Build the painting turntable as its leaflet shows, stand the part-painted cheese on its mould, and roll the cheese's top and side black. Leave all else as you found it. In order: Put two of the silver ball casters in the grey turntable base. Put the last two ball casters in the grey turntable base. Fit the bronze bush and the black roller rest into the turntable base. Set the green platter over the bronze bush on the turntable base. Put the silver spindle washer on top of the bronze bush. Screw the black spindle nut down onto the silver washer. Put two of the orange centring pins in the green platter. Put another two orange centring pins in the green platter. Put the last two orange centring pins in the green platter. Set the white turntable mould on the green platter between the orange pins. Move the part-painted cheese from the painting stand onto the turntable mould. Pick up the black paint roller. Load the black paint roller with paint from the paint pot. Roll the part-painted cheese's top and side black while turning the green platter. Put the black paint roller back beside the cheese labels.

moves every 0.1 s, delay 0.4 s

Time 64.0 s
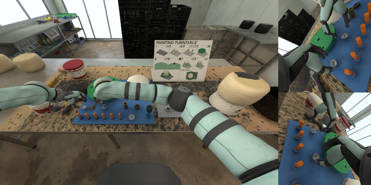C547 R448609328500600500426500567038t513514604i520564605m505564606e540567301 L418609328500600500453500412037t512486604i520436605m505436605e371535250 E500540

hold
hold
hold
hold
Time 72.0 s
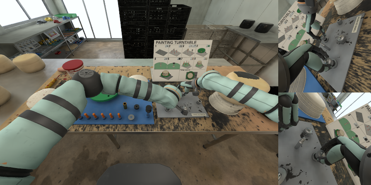C547 R570614352500600500450500587021t513521604i520555605m506555606e623563271 L545613326500600500450500413020t512478604i520445605m505444605e460550305 E500540

R499502499 L499504499
R499502498 L498504498
L498503498
R499499499 L498503499
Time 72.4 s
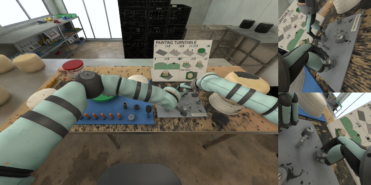C547 R570616352500600500450500586021t513521604i520555605m506555606e622564271 L545615326500600500450500413020t512478604i520445605m505444605e460551304 E500540

R499498499
hold
hold
R499498499500501500500t501514496i499494498m499492497 Lt502486496m500507498
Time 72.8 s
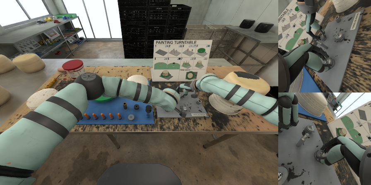C547 R570618352500600500450500586021t513521604i520555605m506554606e622565270 L545618326500600500450500413020t512478604i520445606m505444605e460553304 E500540

R499498499500502500500t500506499i500498500m500497499 L498499498500499500500t501494499i499504499m500503499
Rt500499500i500501500m500501500 L498499498500498500500t500501500i500499500m500499500
R499498499500501500500t500499500i500501500 Li500499500m500499500
R499499499500502500500t500498500i500502500m500502500 L499499499500499500500t500502500i500499500m500499500
R499498499t500498500i500502500m500502500 L499498499500498500500t500502500i500498500m500498500
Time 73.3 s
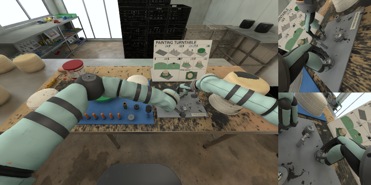C547 R570618352500600500450500587021t513521604i520555605m505555606e622565271 L545618326500600500450500413020t512478604i521445606m505444605e460553304 E500540

R498492499t500496500i500504500m500505500 L499492499t500505500i500495500m500496500e502493500
R498486498t500491500i500509500m500511500 L498486499t500506500i499493500m500494500
R495482496t500491500i500511500m500512499 L494482499m500496500
R491480493 L490478499t500502500i499498500
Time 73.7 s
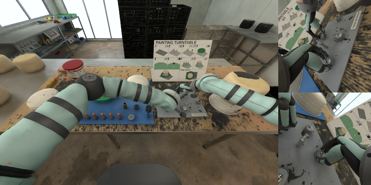C547 R570618352500600500453500588025t513519605i520557605m505556606e622565271 L545618326500600500452500412024t512479604i521442606m506442605e461554304 E500540

R483477489 L483474500
R475475484 L475469501
R465477477 L465465501
R456478471 L455465502
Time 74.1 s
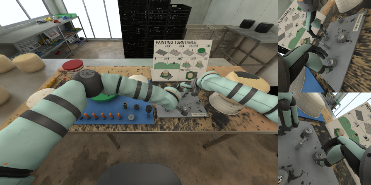C547 R569613351500600500453500588040t513512605i520565606m506566606e623562271 L544613326500600500453500412035t512484605i520436606m506436605e460549305 E500540

R452479468 L447476502
R451480468 L441488502
R451480468 L438496503
R451480468 L437500504
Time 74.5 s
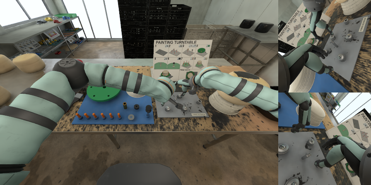C547 R559604344500600500453500588048t513509605i520569605m506570605e622558272 L533601327500600500453500412036t512485604i520436606m506436605e448541306 E500540

R452481469 L440505503
R455482470 L444509502
R462489474 L454513501e461506480
R470497479 L466515500e472505484
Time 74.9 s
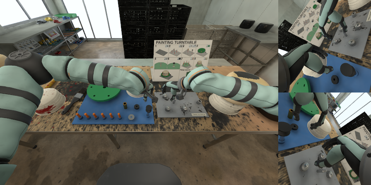C547 R536594329500600500453500588048t513509605i520569605m506570605e615555283 L506594329501600500453501412036t512485604i520436606m506436605e418536302 E500540

R482505487 L480516500e484509491
R492511493 L492515500
R498508497500500500500 L498509500
hold
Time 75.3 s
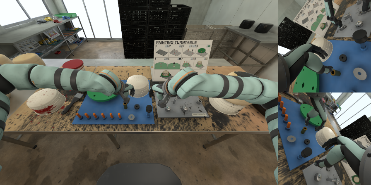C547 R518589318500600500453500588048t513509605i520569605m506570605e603552294 L484599330501600500453501412036t512485604i520436606m506436605e401539293 E500540

hold
hold
hold
L500499499
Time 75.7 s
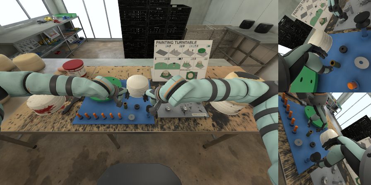C547 R514592315500600500453500588048t513509605i520569605m506570605e600554295 L480605330500600500453500412036t512485604i520436606m506436605e399542292 E500540

hold
hold
hold
hold
R501499499 L501498499
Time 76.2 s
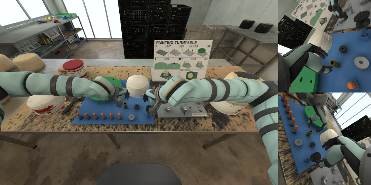C547 R514593315500600500453500588048t513509605i520569605m506570605e600554295 L480605330500600500453500412036t512485604i520436606m506436605e399542292 E500540

hold
R501499499 L501499499
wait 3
R500510499 L501506499
R500520499 L501513499
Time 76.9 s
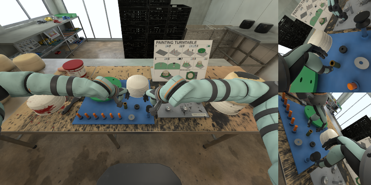C547 R514593315500600500453500588048t513509605i520569605m506570605e600554295 L480605330500600500453500412036t512485604i520436606m506436605e399542293 E500540

R501521499 L501514499
R500517499 L501512498
R500513499 L500510498
R500510498 L500508499
R500505498 L500504499
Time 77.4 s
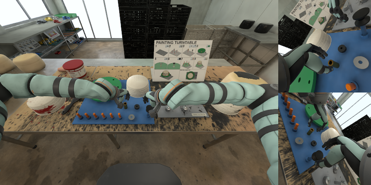C547 R515599315500600500453500588048t513509605i520569605m506570605e600559294 L481609330500600500453500412036t512485604i520436606m506436605e400545293 E500540

hold
hold
hold
Rt500506500i500495500m500495500 L500499499500501500500t500494500i500506500m500505500
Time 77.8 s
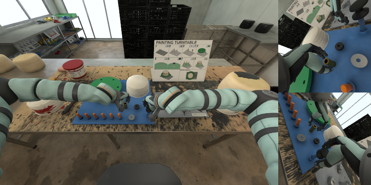C547 R515604315500600500453500588048t513509605i520569605m506570605e600563293 L481613330500600500453500412036t512485604i520436606m506436605e400548293 E500540

R500498499500499500500 L500499499500502500500
R500498499500498500500i500495500m500495500 Li500507500m500505500
R500499499500498500500t500505500i500494500m500495500 L500498499500501500500t500495500i500507500m500505500
Ri500495500m500495500 L500498499500502500500t500496500i500507500m500505500
R500498499500499500500t499504500i500494500m500495500 L501499499500502500500t500496500i500507499m500505500
